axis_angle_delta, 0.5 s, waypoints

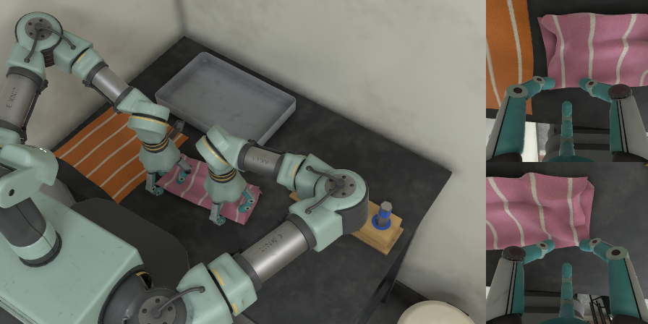R 399 -82 41, 0 -1 -100, -45 -89 0, 45, tips 0 -31 147, 26 15 147, -27 15 147. L 388 95 41, 0 0 -100, 54 -84 0, 45, tips 0 30 147, 26 -15 147, -26 -15 146. Base. Camera -114 -519 1153, 47 35 -81, 54 -84 -5

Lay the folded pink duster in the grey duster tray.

right position: 1.1 0.0 -2.7; rotation: 0.03 0.04 1.00 1.4; gripper: 4.5; thumb: 0.0 0.0 0.0; index: 0.0 0.0 0.0; middle: 0.0 0.0 0.0
left position: 0.7 -0.1 -2.7; rotation: 0.05 0.09 0.99 1.8; gripper: 4.5; thumb: 0.0 0.0 0.0; index: 0.0 0.0 0.0; middle: 0.0 0.0 0.0
base: 0.0 0.0 0.0
